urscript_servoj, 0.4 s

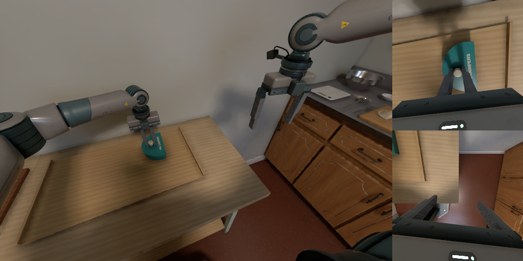R joints -20 133 23 120 -55 69 -140, 464 -361 282, 0 0 -100, 0 -100 0, 128. L joints 87 20 -93 79 -92 85 67, 685 85 63, 0 0 -100, 14 -99 1, 25. Torso joints 718. Base. Camera 133 -21 592, 73 -17 -66, -23 -97 0
servoj([-0.3434, 2.3191, 0.3966, 2.0999, -0.9647, 1.2001, -2.4470]) # right
rq_move(0) # right
servoj([1.5201, 0.3566, -1.6269, 1.3838, -1.6058, 1.4818, 1.1664]) # left
rq_move(205) # left
set_torso([0.718])
set_base([0.000, 0.000, 0.0000])

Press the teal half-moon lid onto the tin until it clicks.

servoj([-0.3510, 2.3235, 0.4006, 2.0891, -0.9601, 1.2026, -2.4527]) # right
servoj([1.4920, 0.3486, -1.6395, 1.3620, -1.6189, 1.4615, 1.1540]) # left
rq_move(225) # left
set_torso([0.717])
set_base([0.000, 0.000, -0.0004])
